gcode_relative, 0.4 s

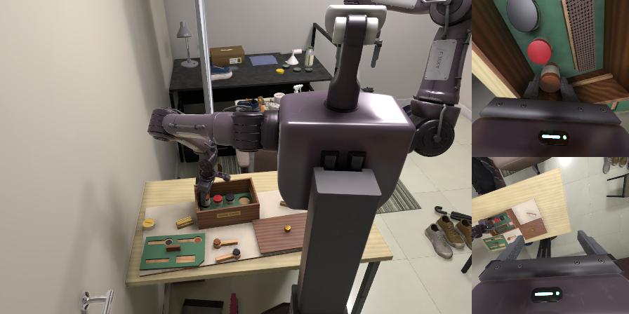R 476 -121 1457, 0 0 -100, 0 -100 0, 110. L 371 448 878, 3 16 -99, -98 18 0, 41. Base. Camera -655 174 1878, 80 10 -60, 10 -99 -3

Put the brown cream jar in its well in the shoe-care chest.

T1 G91 G1 X-0.3 Y-0.2 Z0.1
T2 G91 G1 X-0.4 Y-0.6 Z-2.2 A-0.1 B0.5 C0.0 S30.9
